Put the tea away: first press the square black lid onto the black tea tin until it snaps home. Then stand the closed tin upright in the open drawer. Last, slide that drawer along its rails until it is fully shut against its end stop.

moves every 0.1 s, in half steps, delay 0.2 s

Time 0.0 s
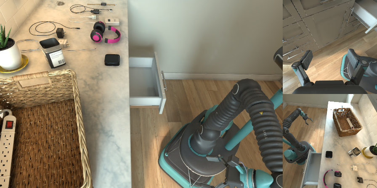C548 R571659304430562535542497591096e625628379

hold
R500494500
R500480500e500482500
R500464500e500464500
R499452502e500454500
R500448500e500456500
R500452500e500456500
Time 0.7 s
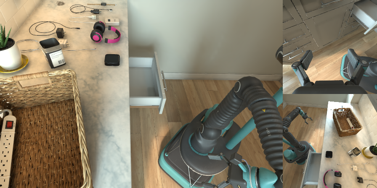C548 R571652304430562535542497591096e625622379

R500462500e500456500
R500478500e500464500
hold
hold
hold
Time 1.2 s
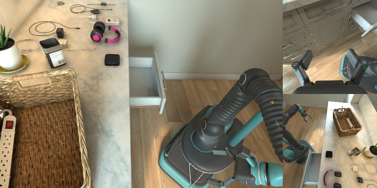C548 R571644304430562535542497591096e625612379

hold
hold
R489490510494498504500
R475482522487496510500
R458472536482494516500
R446470546479492521500
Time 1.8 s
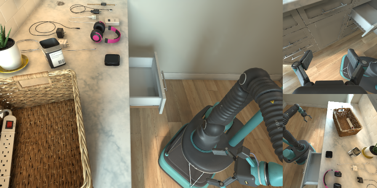C548 R569643305428562532541500591096e626612383

R434466558476492524500
R427466566477494527500
R421466570479496528500
R420468572482498529500
R421470574485500528500
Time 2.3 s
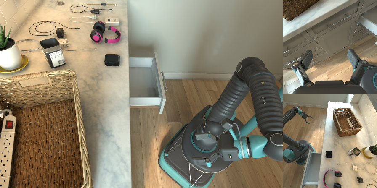C548 R553635319415550517534525591096e631613403

R421472574490500528500
R420474576493502525500
R418476575496504524500
R418478575498504523500
R420478576502504521500
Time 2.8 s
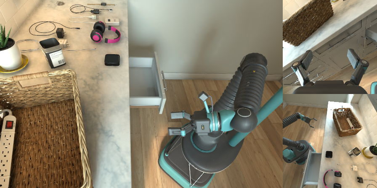C548 R532628339406531513526542587096e642616410

R420478576504502520500
R418480575505502518500
R418482575507502514500
R417482577509502510500
R417482577509500509500
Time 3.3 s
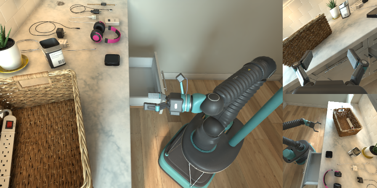C548 R510622358402514516520544587096e647615402

R416484574509498509500
R416484574508496506500
R416486576510494502500
R416486576511492500500
R416486574512490499500
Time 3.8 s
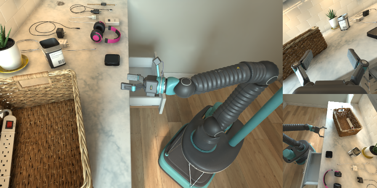C548 R489617378401507514516538591096e639613391

R416486574512490499500
R415486574512488497500
R415488574511486494500
R415486572511484494500
R416486570512484492500
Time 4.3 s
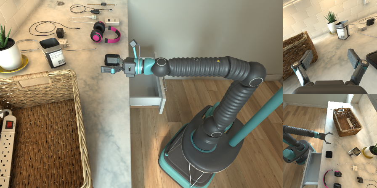C548 R467615397400508505507528596096e619612389

R414486569515482491500
R417488568516482489500
R419492564516480489500
R427494555517482490500
R436496546517484492500
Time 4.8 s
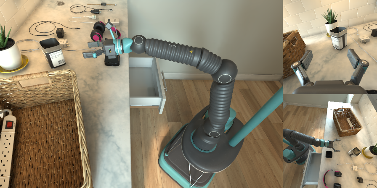C548 R445612416402518491493516599096e591619399

R449496532516486494500
R461500524514488493500
R473500512511490494500
R482500505508492497500
R493500501504496500500
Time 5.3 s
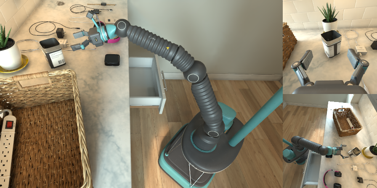C548 R431611426406528481481503598096e569632409

hold
hold
hold
R488504497499500506500
R477510497499500513500
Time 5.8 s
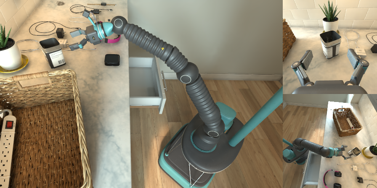C548 R429612426407529479478500598096e567633409

R465520495495498520500
R460520495494498524500
R448522494495500522500
R443518490495500520500
R444514488497500512500
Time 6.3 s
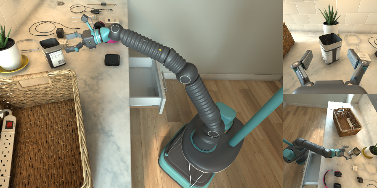C548 R421615425404515478477500597096e564636409

R452506490499500506500
R460502491
R467502492
R480500495
hold
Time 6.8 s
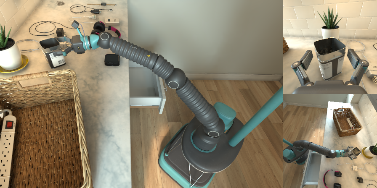C548 R408618423403507477477500597096e551648411

R500498500
R500498500500500500473
hold
hold
hold
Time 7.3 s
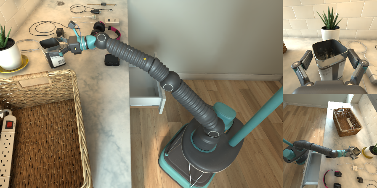C548 R406618422403507477477500597096e549650411

hold
hold
hold
hold
R516488494
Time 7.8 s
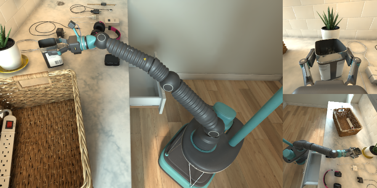C548 R407618422403507477477500597076e549650411

R532474488
R555468479499500502490
R569478474498502499500
R582486469
R585492466
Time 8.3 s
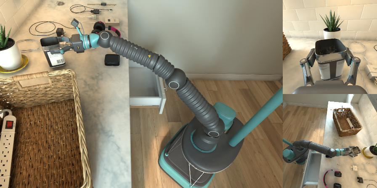C548 R414614419403506477477500597076e562636407

R585496468
R585496468500502500500
R583500467
R584500465
R583500467501500498500
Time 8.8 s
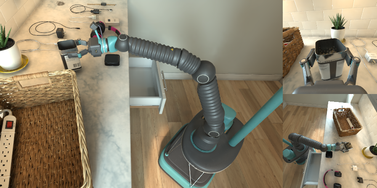C548 R436612411402506479479500598076e588620398

R585500468
R579506470
R569510474
R551514479500500500500
R535514485
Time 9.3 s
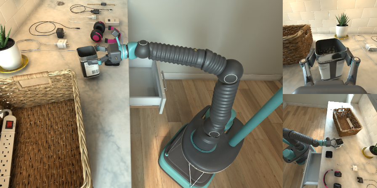C548 R458613403402507480480500598076e611613392

R517510492
R505502498
hold
hold
R500504500
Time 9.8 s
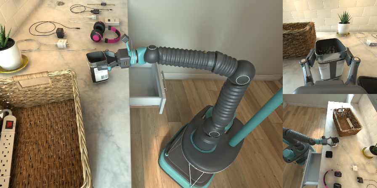C548 R464616400402507480480500598076e616613391

R500508500
R500510500
R500510500500500500520
hold
hold
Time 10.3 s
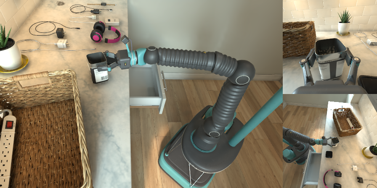C548 R464618400402507480480500598076e615613391

hold
hold
hold
R504500500
R520498505
R540496509
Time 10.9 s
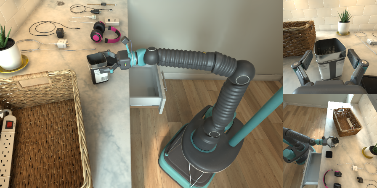C548 R464618400402507480480500598096e616613391

R564494513
R574496520502502496500
R561500536502504486500
R534508546503504473500
R512510556504506467500
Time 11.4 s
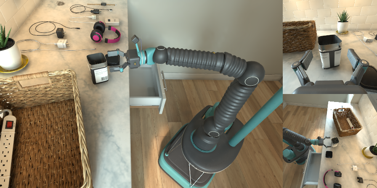C548 R478617404402508481481500598096e629612388

R502512555505508465500
R497514556505508465500
R497512556504508467500
R497512556504508467500
R496512553506508468500
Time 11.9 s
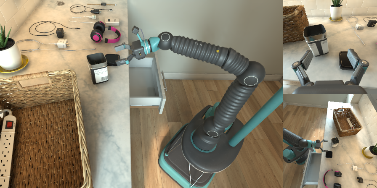C548 R481620418408537487486501599096e622612391

R498510549505508469500
R498508543503506473500
R500506530503504479500
R499506522502504486500
R500502511
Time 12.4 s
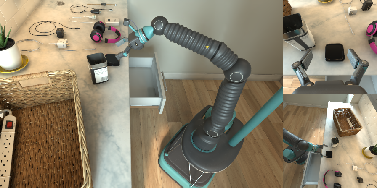C548 R480623431421561494493501600096e610614396

hold
hold
hold
R491518500
R480536500
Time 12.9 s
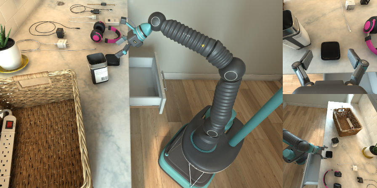C548 R480623433424564495494500600096e608614397

R472550499
R470550498
R474546499
R481534498
R492518499
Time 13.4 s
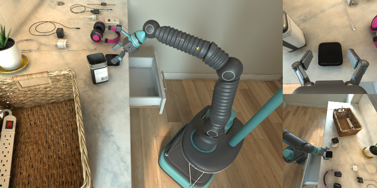C548 R474635433424564495494500600096e605615398

hold
hold
R500500500500500500460
R500500500500500500460
R500500500500500500460
R500498500500500500460
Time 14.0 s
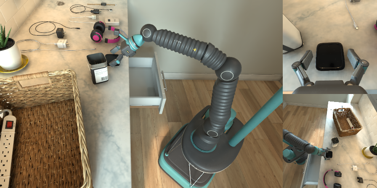C548 R472637432423564495494500600094e605615398

R500500500500500500460
R500500500500500500490
R502496501500500500490
R506478501500500500490
R511456500
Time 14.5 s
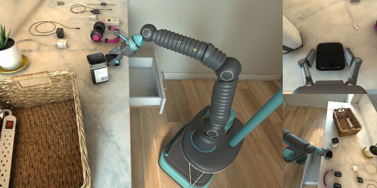C548 R472637432423564495494500600080e605615398

R516430498
R520414496500498500500
R523404482500492500500
R524408465500484500500
R522426440500474500500
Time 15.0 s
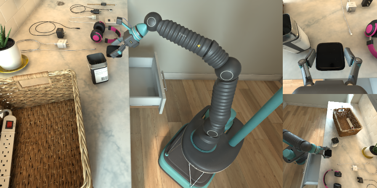C548 R477618431424564494492500600080e604615399

R517448422500468500500
R512470420500468500500
R510484428500470500500
R507494444500476500500
R505496460498482499500
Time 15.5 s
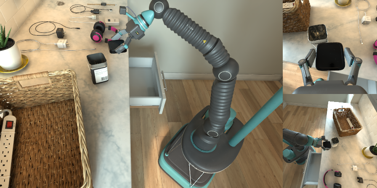C548 R481606413428565475467500594080e602615398

R503498479
R501500494
R500500500499500502500
hold
hold
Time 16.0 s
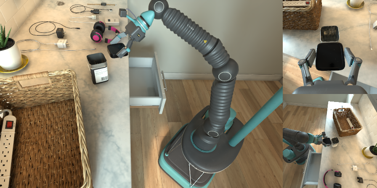C548 R482605408430564469460500592080e602615398

R481500494497500501500
R459500484495498502500
R436502476492498503500
R428500470491498505500
R428500470491498505500
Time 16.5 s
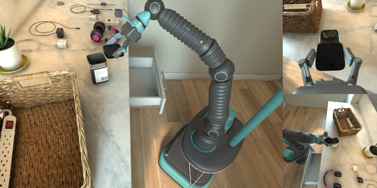C548 R475605405429562466459503591080e595618399

R438502477492498503500
R463510486495498502500
R484518493
R499512497
R499506497
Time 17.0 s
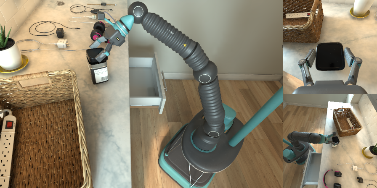C548 R462607400429559462457507590080e583622400

R498500495
R496500489
R498500490
R499500493502500501500
R499502497505500498500
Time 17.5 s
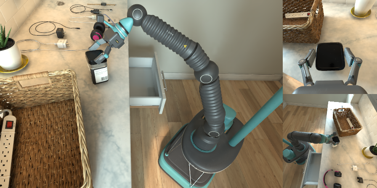C548 R461608398429559462457507590080e584622400

R499506497509500495500
R498506499511500496500
R501506498511500496500
hold
R500502500503500499500
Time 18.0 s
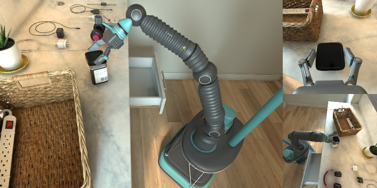C548 R461609398430564467458501591080e582623399

hold
R500500500
hold
R500504500
R502510501
R502512501
R500512500
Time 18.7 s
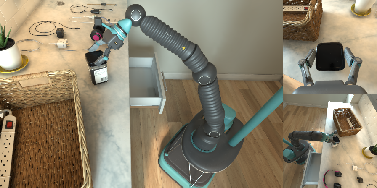C548 R461610397431564467458500591080e582623399

R497514501
R497514501501500498500
R493520501
R491526500500500496500
R491530500
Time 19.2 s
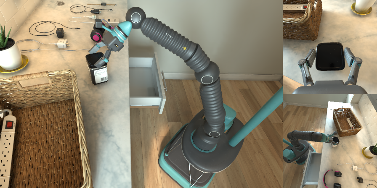C548 R461612398431564467458500591080e583622398

R489534500501500494500
hold
hold
hold
hold
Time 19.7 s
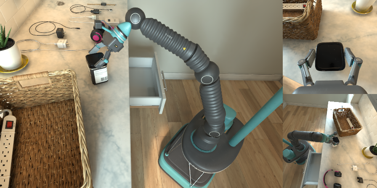C548 R461614398431565467457501590081e583622398

R493516501
R496510500501500498500
R497504501
R502496501500500500500
R510482507
R525466518500502500500
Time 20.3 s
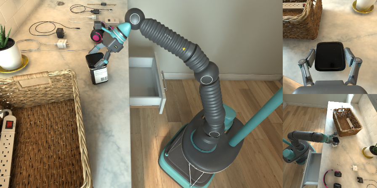C548 R461614398432565467457501590080e583622398

R548466535500504500500
R568474550500506500500
R582486561500508500500
R587496565500508500500
R589498566500510500500
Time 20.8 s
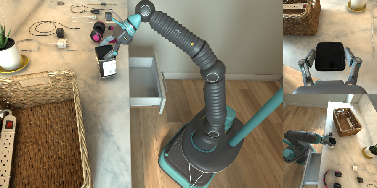C548 R474608408430565469461501592080e594618399

R589498566501510498500
R587498565503510499500
R587500565501508498500
R587510565501510498500
R582524567501512498500
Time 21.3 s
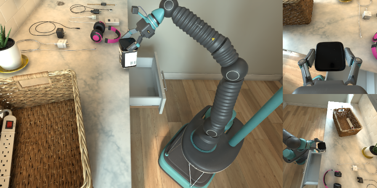C548 R497607425428564475469501595080e614613396

R572542565501512498500
R558562561501512498500
R543582552500512500500
R528594541500512500500
R513602534501512498500
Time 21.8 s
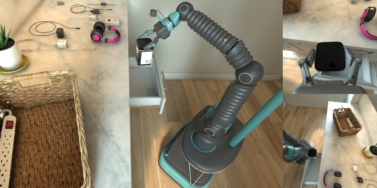C548 R515621441425564483479501598080e626612389

R505604528501510498500
R500606524501510498500
R499606522501510498500
R498606519501510498500
R499606517500508500500
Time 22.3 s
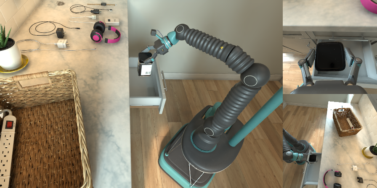C548 R516649449424565490488501599080e629612387

R498606514500506500500
R497606512501506498500
R497598507
R498584505
R498564504
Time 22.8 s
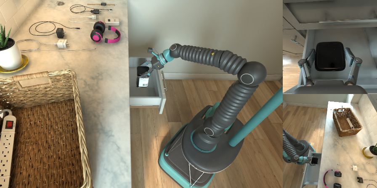C548 R515677452424565495493500600080e625612390

R499546502
R501524498
hold
hold
hold
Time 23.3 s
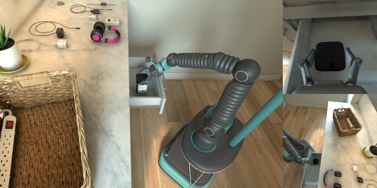C548 R515687452424565495494500600080e622612393

R500500500
R500504500
R500508500
R500508500
R500508500
R500508500
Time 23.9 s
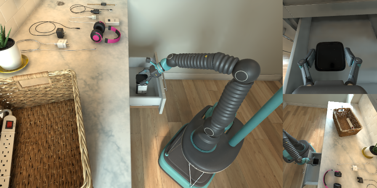C548 R514689453424565495494500600080e622612394

R500508500
R502508501
R500498500
hold
hold
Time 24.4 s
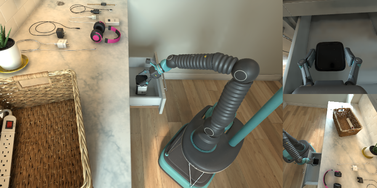C548 R514690453424565495494501600080e621612394

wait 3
R502500501500500500515
hold
hold
R500500500500502500500
hold
hold
